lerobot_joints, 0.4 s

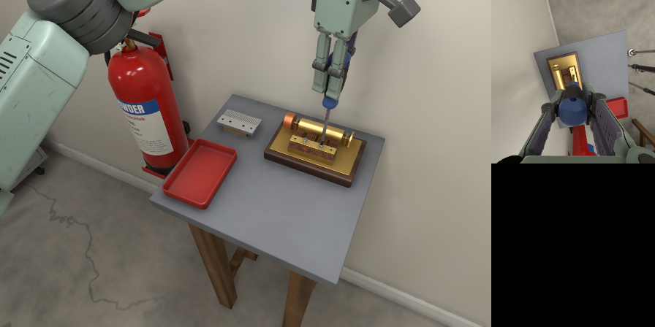R joints 21 113 81 66 72 106 35, 550 -492 224, 0 0 -100, -81 59 0, 31. Torso joints 616. Base. Camera 116 -397 547, 62 8 -78, 7 -100 -5
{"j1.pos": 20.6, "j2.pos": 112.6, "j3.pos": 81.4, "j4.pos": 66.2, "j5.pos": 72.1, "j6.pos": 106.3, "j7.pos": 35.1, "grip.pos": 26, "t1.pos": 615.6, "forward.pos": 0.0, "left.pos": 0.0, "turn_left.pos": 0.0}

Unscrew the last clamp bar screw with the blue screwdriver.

{"j1.pos": 19.8, "j2.pos": 115.6, "j3.pos": 86.0, "j4.pos": 66.8, "j5.pos": 67.5, "j6.pos": 103.1, "j7.pos": -19.4, "grip.pos": 18, "t1.pos": 615.4, "forward.pos": 0.0, "left.pos": 0.0, "turn_left.pos": 0.0}
